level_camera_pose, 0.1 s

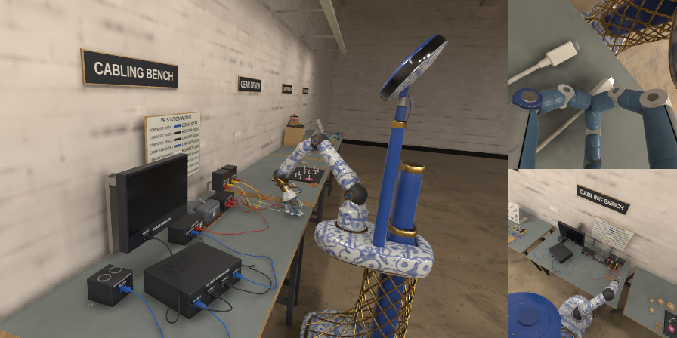R 291 685 1696, 45 84 -30, -12 -27 -95, 3, tips 0 -10 132, 7 4 130, -8 6 132. Base. Camera 702, 1 24 97, 100 -6 0
R573671674545584470488473405003t500500500i500500500m500500500 B500500500

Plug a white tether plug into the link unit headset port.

R573668674545584470488473405000t500503499i499500500m503498498
